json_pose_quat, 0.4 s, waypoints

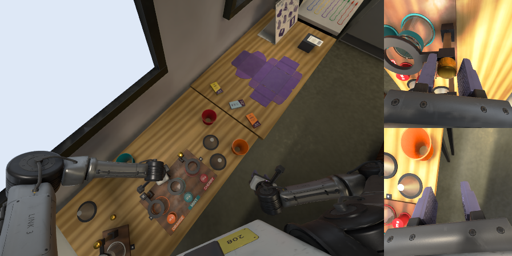R 142 -330 229, 39 -39 -83, -70 -71 0, 40. L 315 102 180, 0 0 -100, 97 23 0, 36. Base. Head -20 69. Camera 213 -19 962, 34 -12 -93, -34 -94 0
{"right": {"position": [0.142, -0.330, 0.229], "rotation": [0.111, 0.886, -0.362, 0.266], "gripper": 0.040}, "left": {"position": [0.315, 0.102, 0.180], "rotation": [0.002, 0.621, 0.784, 0.001], "gripper": 0.036}, "base": [0.000, 0.000, 0.000], "head": [-0.349, 1.200]}

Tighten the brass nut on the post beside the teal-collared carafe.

{"left": {"position": [0.315, 0.102, 0.179], "rotation": [-0.001, 0.252, 0.968, 0.000]}, "head": [-0.348, 1.200]}
